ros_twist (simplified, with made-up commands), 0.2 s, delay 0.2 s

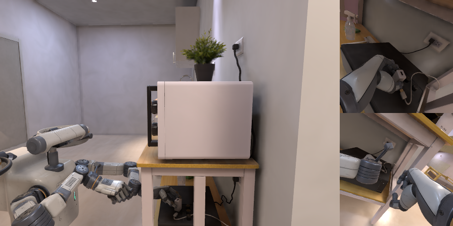R 406 -51 586, 39 18 -90, 92 -2 39, 17, tips 17 25 106, 17 69 108, 6 44 75, -10 40 67, -22 39 60. L 614 77 523, 82 -32 -48, -37 -93 -1, 27, tips 15 -24 125, 24 -66 126, 7 -66 126, -10 -40 66, -21 -39 59. Camera 720 -820 1067, -15 98 -12, 99 15 0

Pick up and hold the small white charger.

right_twist: {linear: {x: 0.000, y: 0.000, z: 0.000}, angular: {x: 0.00, y: 0.00, z: 0.00}}
right_gripper: {position: 0.017}
right_thumb: {thumb_x: 0.000, thumb_y: 0.000, thumb_z: 0.000}
right_index: {index_x: 0.000, index_y: 0.000, index_z: 0.000}
right_middle: {middle_x: 0.000, middle_y: 0.000, middle_z: 0.000}
right_ring: {ring_x: 0.000, ring_y: 0.000, ring_z: 0.000}
right_little: {little_x: 0.000, little_y: 0.000, little_z: 0.000}
left_twist: {linear: {x: 0.000, y: 0.000, z: 0.000}, angular: {x: 0.00, y: 0.00, z: 0.00}}
left_gripper: {position: 0.009}
left_thumb: {thumb_x: 0.011, thumb_y: -0.090, thumb_z: -0.037}
left_index: {index_x: -0.006, index_y: 0.044, index_z: -0.016}
left_middle: {middle_x: -0.003, middle_y: 0.041, middle_z: -0.017}
left_ring: {ring_x: 0.000, ring_y: 0.000, ring_z: -0.005}
left_little: {little_x: 0.000, little_y: -0.003, little_z: -0.005}
